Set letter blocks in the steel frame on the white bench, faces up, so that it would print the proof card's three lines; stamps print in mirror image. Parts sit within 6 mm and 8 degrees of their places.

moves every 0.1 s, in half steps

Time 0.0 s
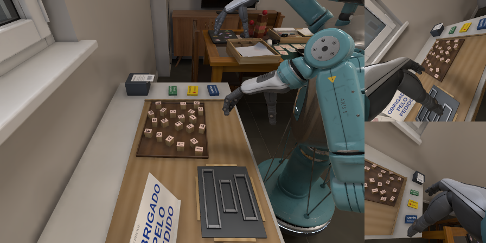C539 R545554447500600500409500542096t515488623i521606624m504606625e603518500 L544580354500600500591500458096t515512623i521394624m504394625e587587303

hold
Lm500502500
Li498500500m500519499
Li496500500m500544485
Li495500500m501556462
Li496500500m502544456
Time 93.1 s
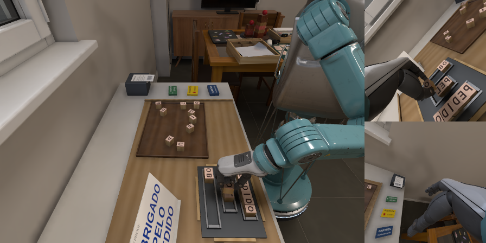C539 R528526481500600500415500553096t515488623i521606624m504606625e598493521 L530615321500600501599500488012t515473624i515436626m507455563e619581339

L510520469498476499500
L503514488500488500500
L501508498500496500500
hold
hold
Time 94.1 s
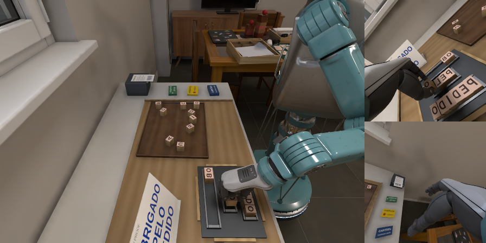C539 R528526481500600500415500553096t515488623i521606624m504606625e598493521 L531622317499600501600501499012t515473624i515436626m507455563e620583342

L499528504
L499528502
L500522500
L500514500
hold
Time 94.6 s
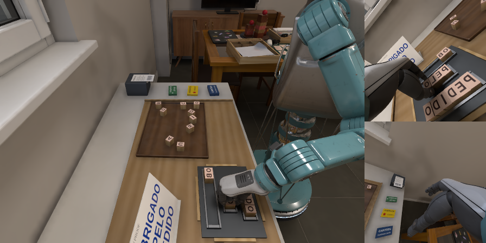C539 R528526481500600500415500553096t515488623i521606624m504606625e598493521 L531627317499600501600501499012t515473624i515436626m507455563e619585344

L500502500
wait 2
Lt500495499i501505499
Lt500501500i500501500
L500502500501500498500i500499500
Lt500502500i500498500
L498502499t500502500i500498500
L497498501498500499500t500503500i500497500
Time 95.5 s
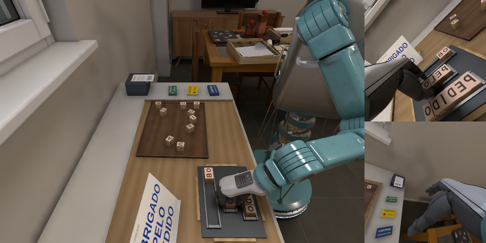C539 R528526481500600500415500553096t515488623i521606624m504606625e598493521 L530627317500600501600500499016t515475624i515434626m507455563e619585344

L496490500t500508500i500491500m500501504
L497482503500498500500m500502507
L493464519501490498500t500504500m499502508
L486450540500484500500m499500506
L475458574500478500500m499499505e490522520
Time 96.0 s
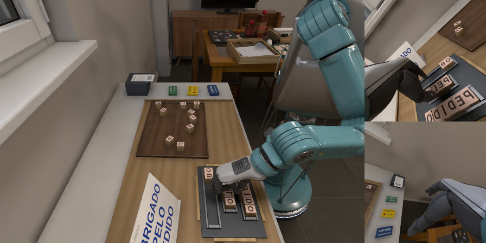C539 R528526481500600500415500553096t515488623i521606624m504606625e598493521 L528619323500600501600500507025t515482624i515425626m506457571e619585343

L468476603500476500500m500499503e478538534
L461490620500474500500e465546540
L461498627500474500500m500500501e452550546
L460500628500474500500
L459498626500474500500
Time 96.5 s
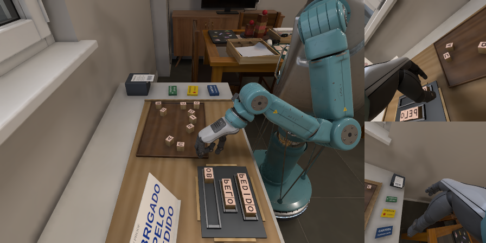C539 R528526481500600500415500553096t515488623i521606624m504606625e598493521 L518617356500600500595500530025t515482624i515425626m506457574e609597355

L460498624500472500500
L460500624500472500500
L461502627500474500500e414532571
L461504622500476500500e414518561
L468516599500476500500e433510555
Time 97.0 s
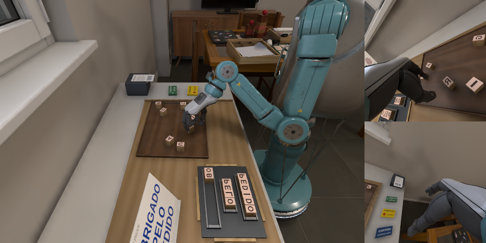C539 R528526481500600500415500553096t515488623i521606624m504606625e598493521 L508618388500600500585500553025t515481624i515425626m506457574e587607372

L477526575500478500500e459508555
L489524545501484498500e483506538
L495516517
L499510504
L500504500
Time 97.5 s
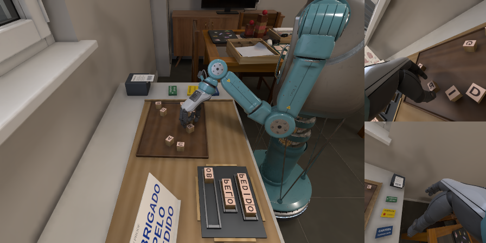C539 R528526481500600500415500553096t515488623i521606624m504606625e598493521 L506622396501600500579499561025t515481624i515425626m506457574e582608380

hold
hold
L500508500t500495500i500507499
L500518500499498502500
L500524500t500495500e512500492
L500524500t500496500i500505500e507498483
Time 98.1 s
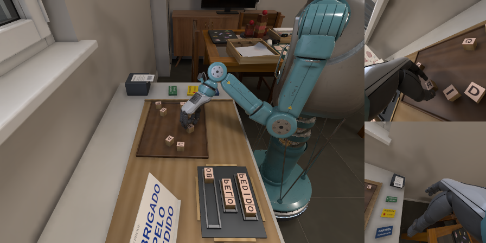C539 R528526481500600500415500553096t515488623i521606624m504606625e598493521 L506625397500600500579500561018t515477624i515431625m506457574e584608380

L501516498t500496500e501496481
L500508500t500496500i500504500e498496484
Lt500496500i500505500e495498490
Lt500495500i500505500
Lt500498499i500502499
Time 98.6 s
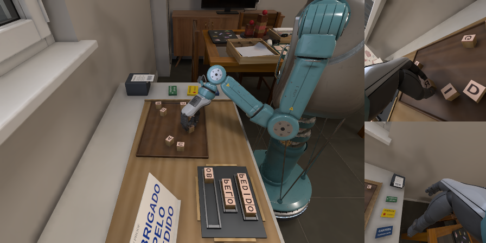C539 R528526481500600500415500553096t515488623i521606624m504606625e598493521 L506627397500600500579500561012t515473625i515435626m506457574e583607376

Lt500494498i501505498m500500499
L500494500t500491497i501508497m500500497
L501486498t501491498
L500466496500504500500i501508498m500500497
L503450488500508500500m500500497e489498500
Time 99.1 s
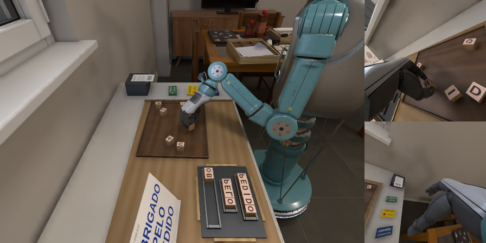C539 R528526481500600500415500553096t515488623i521606624m504606625e598493521 L506622396500600500580500560011t515472624i515436625m506457571e582607376

L508446464500516500500m500500497e500494478
L512454436500524500500m500500497
L519470407500528500500
L523486391500528500500m500500497e561468404
L524496385500528500500e573460406
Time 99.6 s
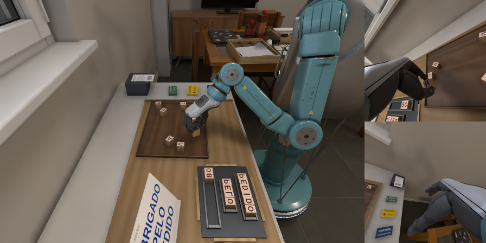C539 R528526481500600500415500553096t515488623i521606624m504606625e598493521 L510614374500600500591500540011t515472624i516436625m506457566e589603361

L522498384500528500500
L525500383500528500500m500499497
L525500383500528500500
L524504385500528500500
L522506390499528502500
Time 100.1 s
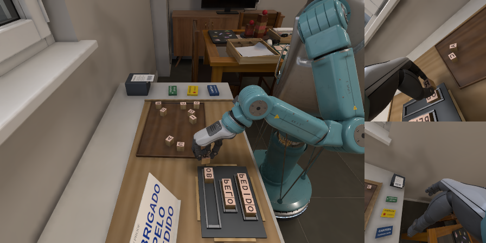C539 R528526481500600500415500553096t515488623i521606624m504606625e598493521 L516614344500600500599500515011t515472624i516436625m506456563e607590344

L517512412499526502500
L513518439499524502500
L507518466500516500500
L503514486
L501508498498502499500
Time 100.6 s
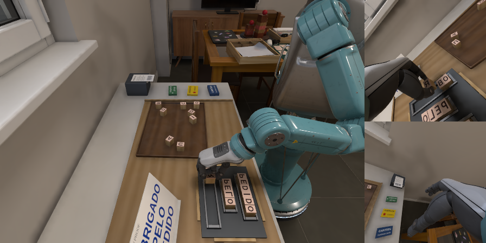C539 R528526481500600500415500553096t515488623i521606624m504606625e598493521 L518618332499600500600501501011t515472624i516436625m506456563e612584340

hold
hold
hold
L500506500
L500512500503502499500
L502520501
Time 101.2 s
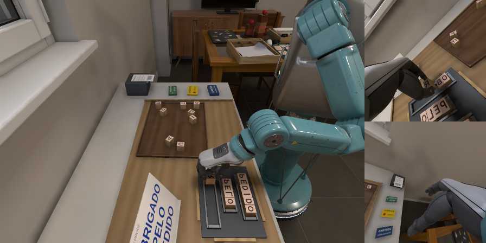C539 R528526481500600500415500553096t515488623i521606624m504606625e598493521 L518620332500600500600500500011t515472624i516436625m506456563e612585340

L501526503
L500530504
L500528504
L499522502
L499514502
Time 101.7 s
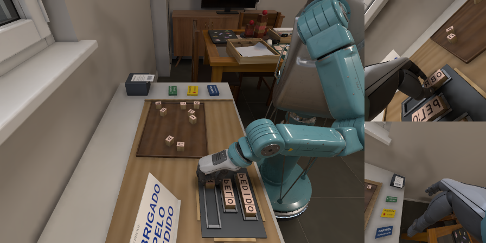C539 R528526481500600500415500553096t515488623i521606624m504606625e598493521 L519626333500600501600500499011t515472624i515436625m506456563e613587342

L500506500
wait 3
Lt501494499i501506499
Lt500498500i500502500
L500500500500498500500t500501500i500499500
Lt500501500i500499500
Lt500502500i500498500
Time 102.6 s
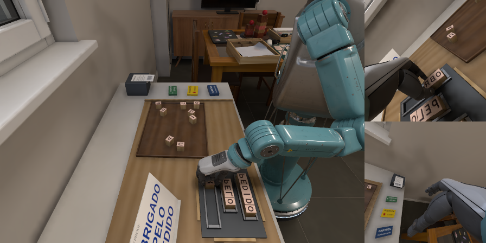C539 R528526481500600500415500553096t515488623i521606624m504606625e598493521 L519627333500600501600500500014t515473624i515434625m506456563e613587343

L497500501t500503500i500498500
L496494500t500506500i500494500m500500502
L495482502498502499500t500507500i500493500m500501506
L496464516498512499500m500502507
L494452536500522500500m500501507
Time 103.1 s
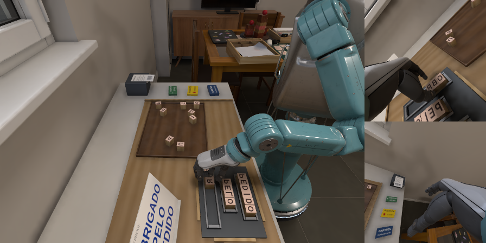C539 R528526481500600500415500553096t515488623i521606624m504606625e598493521 L518622335500600500600500494024t515480624i515426625m506457569e612586341

L491458572500530500500m500500506
L488472601500536500500i500499500
L485486619500538500500
L485496625501536498500
L484500627503536499500
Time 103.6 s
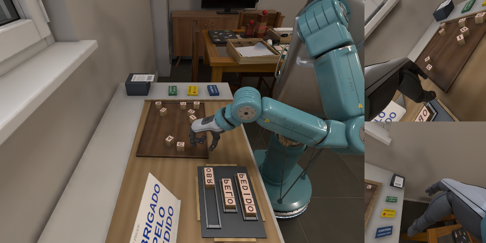C539 R528526481500600500415500553096t515488623i521606624m504606625e598493521 L514617363501600499593499463025t515481624i515425625m506457574e605585338

L484500627502538501500e440516504
L484500629502538501500e431516507
L484500629500538500500e421514510
L485502625500536500500
L487504622502536501500
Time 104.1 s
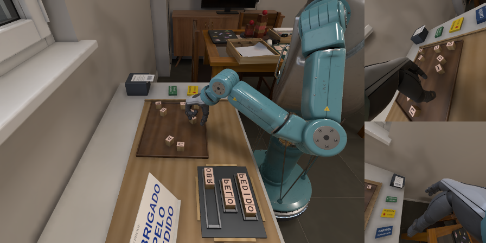C539 R528526481500600500415500553096t515488623i521606624m504606625e598493521 L511617394500600499577499437025t515481624i515425625m506457574e586588340

L488516601502536501500
L490524574502534501500
L495524541503522499500
L498516516503510499500
hold
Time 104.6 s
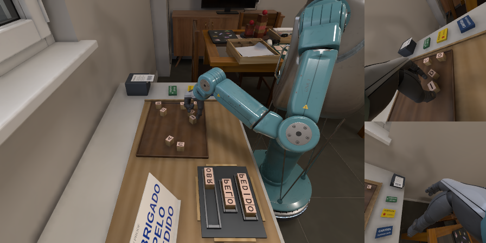C539 R528526481500600500415500553096t515488623i521606624m504606625e598493521 L509622411500600500560500420025t515481624i515425625m506457574e574589344

L500502500
hold
hold
L501510498t500497500i500503500
L499520497t500495500i500505500
L499526497t500495500
